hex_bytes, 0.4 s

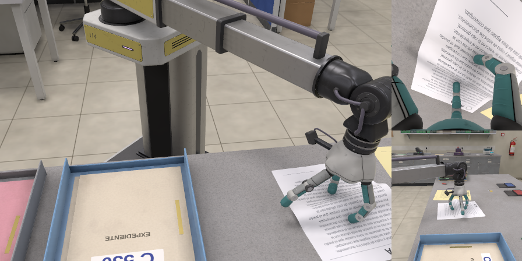R 286 577 539, -10 99 -2, 97 10 23, 118, tips 0 -112 126, 39 22 147, -39 22 147. Camera 1455, 0 59 81, 100 -1 0

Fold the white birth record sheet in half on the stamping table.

8008037FA8008008011C980080080089682C80875184080A
